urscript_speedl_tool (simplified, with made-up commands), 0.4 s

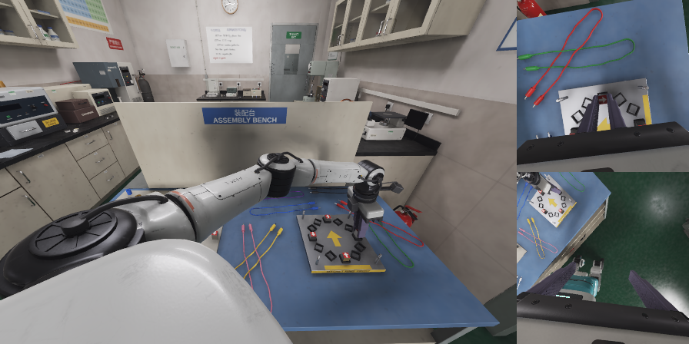R 310 49 -65, 0 100 0, 59 0 -81, 128. L 370 519 422, 20 98 0, 1 0 -100, 19. Base. Head 54 32. Camera 574, 0 53 85, 100 0 0

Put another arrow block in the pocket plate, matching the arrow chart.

right: speedl(in_tool([0.000, 0.000, 0.000, 0.00, 0.00, 0.00]), a=5)
right: rq_move(0)
left: speedl(in_tool([-0.005, 0.002, 0.025, 0.00, 0.00, 0.00]), a=5)
left: rq_move(255)
set_base([0.000, 0.000, 0.000])
set_head([0.00, 0.00])
